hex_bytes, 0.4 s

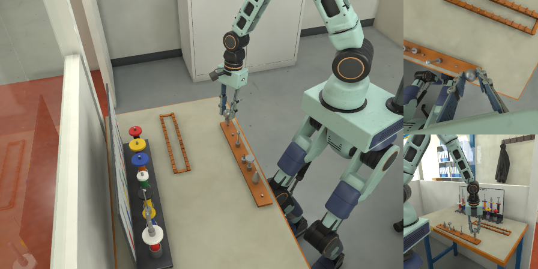R 61 859 1076, -10 99 -10, -76 -1 65, 32. Base. Camera 946, -3 67 74, 100 4 0

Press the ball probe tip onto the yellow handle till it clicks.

BC77896A48297ED74DFFA800800800
